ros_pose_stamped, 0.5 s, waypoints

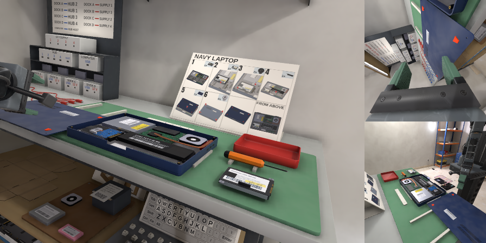R 443 339 113, 75 54 -38, -32 -21 -92, 70. Base. Camera 196 -317 257, 77 57 -27, 62 -78 12
pose: {position: {x: 0.4427, y: 0.3394, z: 0.1125}, orientation: {x: -0.738, y: 0.383, z: -0.248, w: 0.496}}
gripper: {position: 0.0701}
base: {forward: 0.0000, left: 0.0000, turn_left: 0.000}

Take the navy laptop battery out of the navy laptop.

pose: {position: {x: 0.4439, y: 0.2058, z: 0.1066}, orientation: {x: -0.814, y: 0.505, z: -0.144, w: 0.250}}
base: {forward: -0.0001, left: 0.0000, turn_left: 0.000}
